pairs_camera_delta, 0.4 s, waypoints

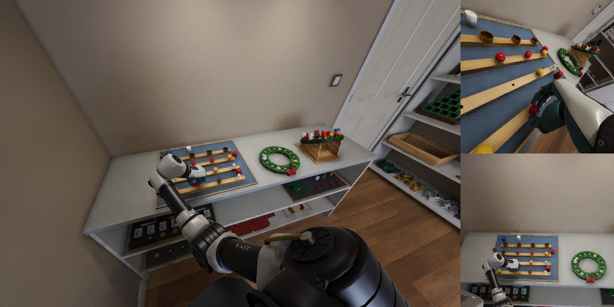R -163 144 761, -2 78 63, 69 -44 57, 20, tips 15 27 124, 24 61 125, 6 63 125, -10 42 56, -22 42 51. Base. Camera 1473, 2 -78 -62

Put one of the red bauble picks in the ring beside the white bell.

position x=+42 y=-54 z=-18 rotation rx=-0.3 ry=+0.3 rz=+0.4 grip=-15 thumb thumb_x=+1 thumb_y=+9 thumb_z=-2 index index_x=-1 index_y=-3 index_z=-1 middle middle_x=-1 middle_y=-5 middle_z=-2 ring ring_x=+1 ring_y=+0 ring_z=+0 little little_x=+1 little_y=-1 little_z=+1
